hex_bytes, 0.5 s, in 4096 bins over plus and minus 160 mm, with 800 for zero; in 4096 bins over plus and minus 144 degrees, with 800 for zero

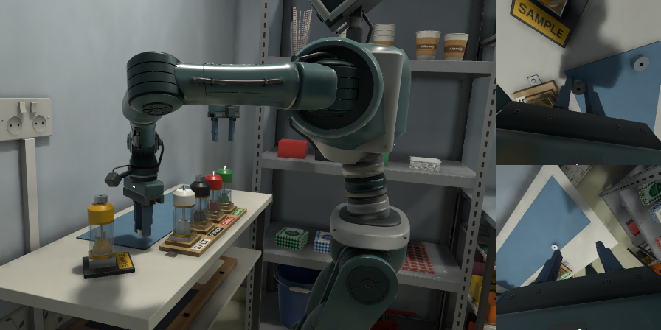R -81 163 1431, 0 100 0, 72 0 69, 65. L -233 329 904, -1 100 0, -68 0 74, 25. Base. Camera 369, 1 18 98, 100 -5 0

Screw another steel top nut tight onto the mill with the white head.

80080080080080080069C7E47F23607FE8017B1FEE800800800
